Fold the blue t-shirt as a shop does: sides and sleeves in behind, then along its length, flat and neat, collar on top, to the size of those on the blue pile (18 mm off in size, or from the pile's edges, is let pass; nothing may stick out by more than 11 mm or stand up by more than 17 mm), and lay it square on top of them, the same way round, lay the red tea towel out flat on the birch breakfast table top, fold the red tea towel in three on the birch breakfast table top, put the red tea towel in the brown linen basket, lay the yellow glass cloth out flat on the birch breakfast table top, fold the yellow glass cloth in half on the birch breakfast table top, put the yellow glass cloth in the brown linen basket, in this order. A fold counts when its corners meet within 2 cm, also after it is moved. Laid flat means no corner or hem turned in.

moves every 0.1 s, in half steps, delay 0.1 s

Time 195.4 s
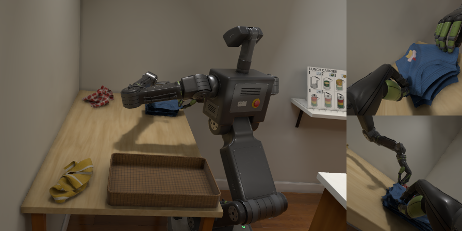C523 R537671700431571486430429486005t515536625i521555626m504555626r487556622l473557609e658630718 L492666690500598517498517402000t515461625i521448626m505446626r488453621l472451609e471627584

Rt500507500i500493499m500493499r501494500l500494500
Rt500505499i500496499m500497499r501494499l500495500
Rt501517495i499490497m500494497
Rt503530488i498483493m501490495
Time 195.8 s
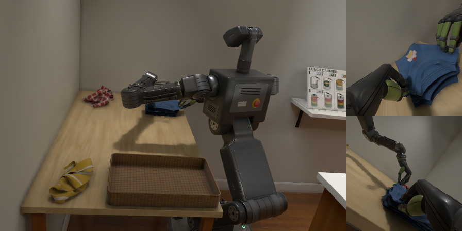C523 R537671700431571486431429486002t515535626i521552626m504552627r488550622l472550610e658630718 L492666690500598517498517402000t515461625i521448626m505446626r488453621l472451609e471627585

Rt504538482i498480491m501487494
hold
hold
hold
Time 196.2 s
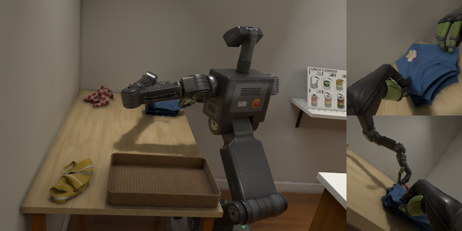C523 R537671700431571486431429486000t514537626i520552626m501551627r487549622l472549610e658630718 L492666690500598517498517402000t515461625i521448626m505446626r488453621l472451609e471627585

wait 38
R502494500
R502488500
R502480500
R500476498
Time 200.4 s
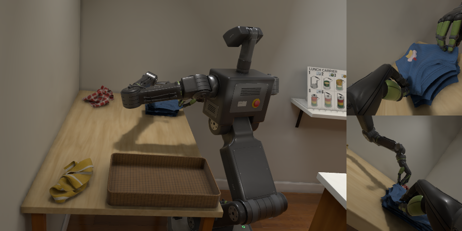C523 R537670700431571486430430486000t514537625i520552626m501551627r488549622l472549610e658630718 L492666690500598517498517402000t515461625i521448626m505446626r488453621l472451609e471627585

R495478497
R492482497500500502500
R485488496499502504500
R481494497499504506500
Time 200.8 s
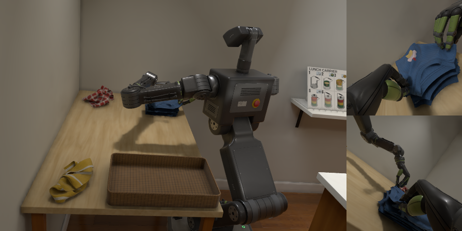C523 R536666700430570486431429486000t514537625i520552626m501551627r488548622l472549610e657629719 L492666690500598517498517402000t515461625i521448626m505446626r488453621l472451609e471627585

R481498495499506506500
R481498497501506506500
R481498497501506506500
R483498496499506506500
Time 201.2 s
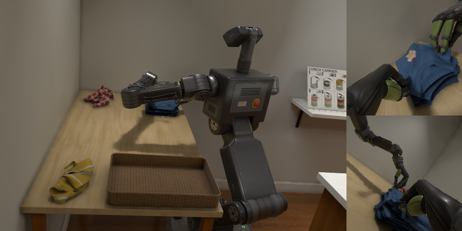C523 R531666699427567488434426489000t514537625i520552626m501551627r488548622l472549610e656636716 L492666690500598517498517402000t515461625i521448626m505446626r488453621l472451609e471627584

R485500496499506504500
R487498496499504504500
R492498497499502504500
R496498499501502504500
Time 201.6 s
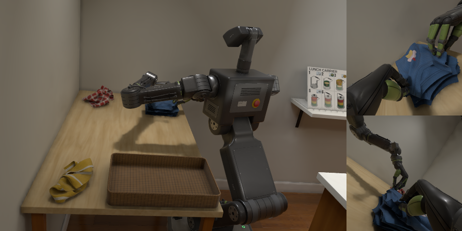C523 R527666699425565490436424492000t514538625i520552626m501551627r488548622l472549610e654644713 L492666690500598517498517402000t515461625i521448626m505446626r488453621l472451609e471627585

R498498498500502502500
hold
hold
hold
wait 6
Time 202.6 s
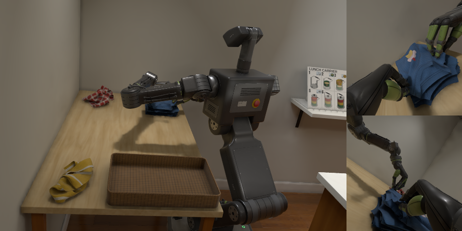C523 R526666699424564491436423493000t514538625i520552626m501551627r488548622l472549610e653646712 L492666690500598517498517402000t515461625i521448626m505446626r488453621l472451609e471627585

R500502500
R498504498
R496506499
R496508499
R496510499
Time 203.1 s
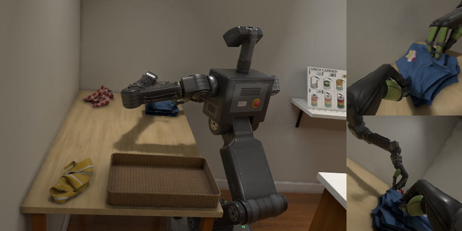C523 R526666699424564491436423493000t514538625i520552626m501551627r488548622l472549610e652646712 L492666690500598517498517402000t515461625i521448626m505446626r488453621l472451609e471627585

R496510499
R498508498
Ri499478490
R500506498
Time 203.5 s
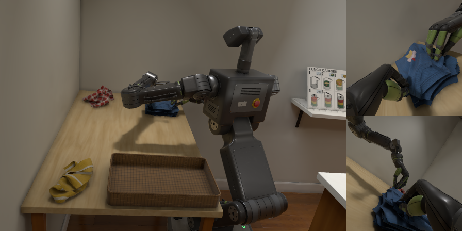C523 R525668699424564491437423493000t514538625i520553626m501551627r488548622l472549610e651647712 L492666690500598517498517402000t515461625i521448626m505446626r488453621l472451609e471627585

hold
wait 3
R502504498501500490500
R504504497502500484500t504529487i499483493m503492495r499502500l499503500
R504504499501500480500t502510495i500498498m502503498r500506500l498511501
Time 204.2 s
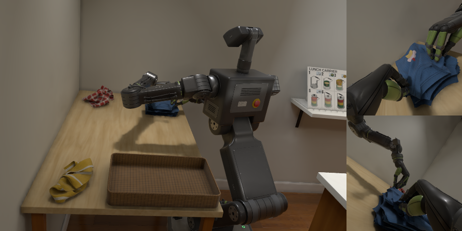C523 R525668699425566491435425492000t514538625i521553626m501552627r488548622l472549610e651646712 L492666690500598517498517402000t515461625i521448626m505446626r488453621l472451609e471627585

R506504499503500479500t501492499i500512499m501513498r499521502l500519500
R508502499503500479500t501486500i500515499m502513499r500516500l500516500e491460520
R508500501501500480500t501482501i500515499m502513499r501512499l501509499e489454522
R508496503501500480500t500483500i500509499r501505498l501506499e487452520
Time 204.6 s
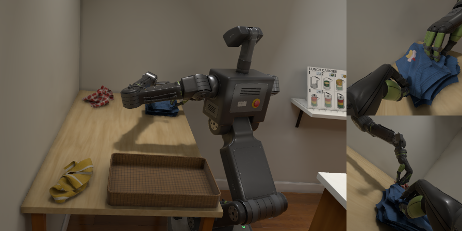C523 R526669698435576492425435491011t515536623i521561625m503562625r487564623l472565610e649640715 L492666690500598517498517402000t515461625i521448626m505446626r488453621l472451609e471627585

R508496501503500479500t499488500i500502500m500503500e485450518
R508496499503500481500t499490500r500502500e483444519
R508496499503500481500t499498500i500501500r500497500l500497500e482444517
R508494499501500482500t500509499i500499499m500499499e482446513
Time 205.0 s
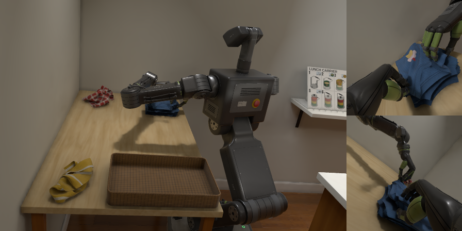C523 R527669699447585494416447490032t515522624i521569625m504569625r488569621l472571609e646630719 L492666690500598517498517402000t515461625i521448626m505446626r488453621l472451609e471627585

R508494501501500482500t501518497i500495498m500497498e479450509
Rt502526494i500490498m500495498e489468506
Rt502522494i500490498m500495499
R502496498t501511497i500494499r500498500l500499500
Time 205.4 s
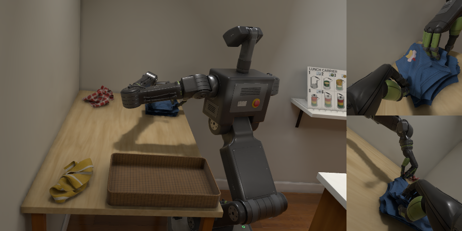C523 R529669699458590495410457490019t516533622i521567624m504567624r488566621l472567609e643620721 L492666690500598517498517402000t515461625i521448626m505446626r488453621l472451609e471626585

Rt500501500i500498500r500497500l500497500
Rt500497501i500499500m500498500r500496500l500496500
Rt499495502i500500501
Rt499494503i500501501m500500501
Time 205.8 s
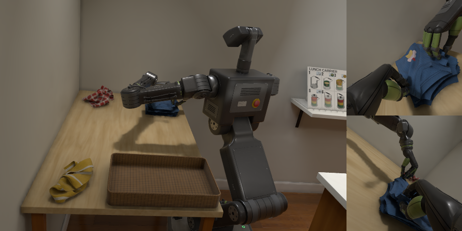C523 R529669699458590495410457490007t516542621i521563624m504564624r488563621l472565609e643620721 L492666690500598517498517402000t515461625i521448626m505446626r488453621l472451609e471627585

Rt499494502r500499500
Rr500498500l500499500
Rt500498501m500499500l500498500
R500498498t500498501
hold
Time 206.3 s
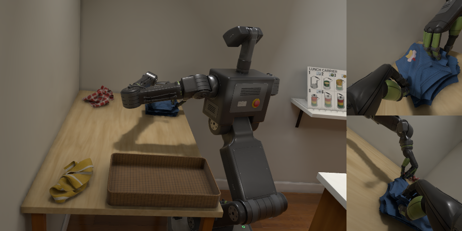C523 R529669699458590495410457490015t515534623i521564625m504564625r488560621l472562609e643620721 L492666690500598517498517402000t515461625i521448626m505446626r488453621l472451609e471627585

R502498500r500499500
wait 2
Rt500499500
R504498499500500498500
R508498499i500501500
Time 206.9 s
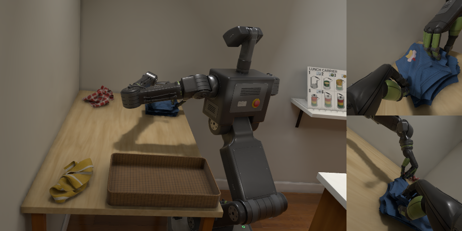C523 R529669699458590495410457490016t515533624i521564625m504563625r488559621l472561609e643620721 L492666690500598517498517402000t515461625i521448626m505446626r488453621l472451609e471627585

R514500500501500496500
R518502501501500494500
R520502501501500494500
R520500499501498494500
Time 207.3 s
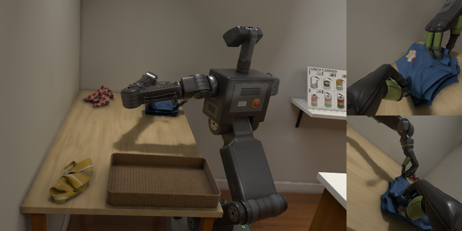C523 R531669699461592495409460490017t515532624i521565625m504563625r488559621l472561609e644618722 L492666690500598517498517402000t515461625i521448626m505446626r488453621l472451609e471627585

R518502499501498494500
R516502502501500492500
R514502500501500492500
R512500498501500494500
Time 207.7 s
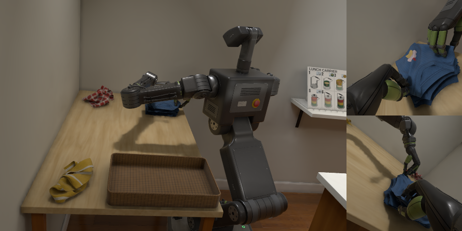C523 R534670700465594496407465489017t515532624i521565625m504563625r488559621l472561609e645614722 L492666690500598517498517402000t515461625i521448626m505446626r488453621l472451609e471627585

R510500499
R508500501499500496500
hold
hold
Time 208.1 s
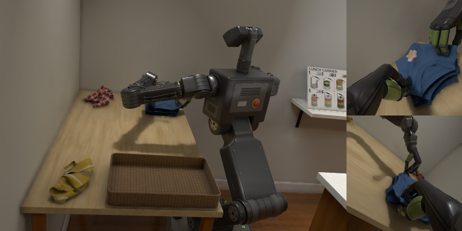C523 R536671700468595496406468489017t515532624i521565625m504563625r488559621l472561609e645612722 L492666690500598517498517402000t515461625i521448626m505446626r488453621l472451609e471627585

hold
hold
L502504498
L502510498
L502514498
